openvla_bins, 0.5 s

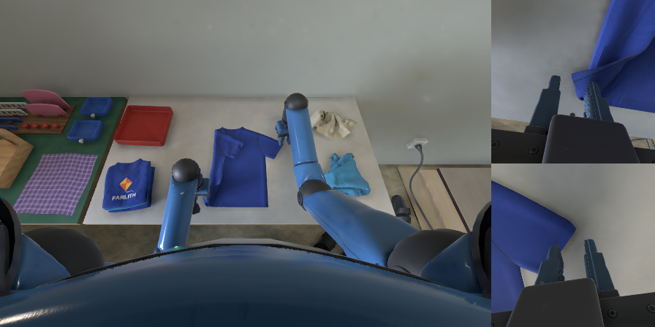R 171 -97 884, 0 47 88, 98 -17 9, 28. L -171 126 777, 0 47 88, 100 1 0, 31. Base. Camera 784, 0 -47 -88

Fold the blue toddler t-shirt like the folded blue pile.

128 128 128 128 128 128 75 128 135 141 128 128 128 84 128 128 128
